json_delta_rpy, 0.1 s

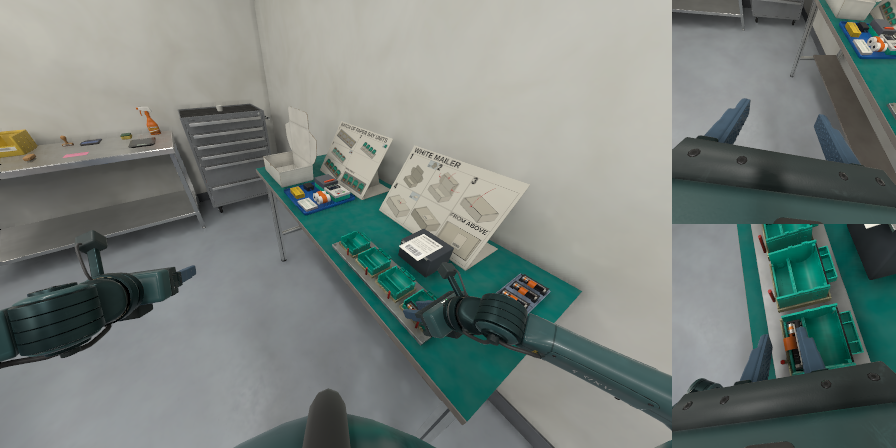R 428 -205 53, 57 32 -76, 49 -87 0, 33. L 433 335 192, 80 16 -58, 19 -98 -1, 83. Base. Camera 117 -2 546, 81 -2 -59, -3 -100 0

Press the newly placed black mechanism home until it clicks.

{"right": {"position": {"x": 1.0, "y": 0.4, "z": -5.4}}}
